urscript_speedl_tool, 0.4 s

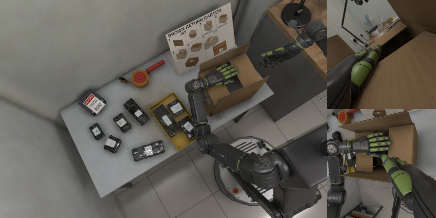R 417 1050 486, -50 32 -81, -29 81 50, 30, tips 55 104 74, 26 143 97, 4 154 101, -18 145 98, -40 123 85. L 243 1315 540, 41 89 21, -79 46 -41, 30, tips 55 -104 74, 27 -144 97, 4 -154 102, -17 -145 97, -39 -123 85. Base. Camera 1482, -6 96 28, 100 6 0

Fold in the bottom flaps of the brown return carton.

speedl(in_tool([-0.002, -0.009, 0.003, -0.01, -0.07, -0.04]), a=5) # right
rq_move(176) # right
set_thumb([0.000, 0.000, 0.000]) # right
set_index([0.000, 0.000, 0.000]) # right
set_middle([0.000, 0.000, 0.000]) # right
set_ring([0.000, 0.000, 0.000]) # right
set_little([0.000, 0.000, 0.000]) # right
speedl(in_tool([0.000, 0.001, 0.000, 0.00, 0.00, 0.00]), a=5) # left
rq_move(181) # left
set_thumb([0.000, 0.000, 0.000]) # left
set_index([0.000, 0.000, 0.000]) # left
set_middle([0.000, -0.001, -0.004]) # left
set_ring([0.000, 0.000, 0.000]) # left
set_little([0.000, 0.000, 0.000]) # left
set_base([0.000, 0.000, 0.000])
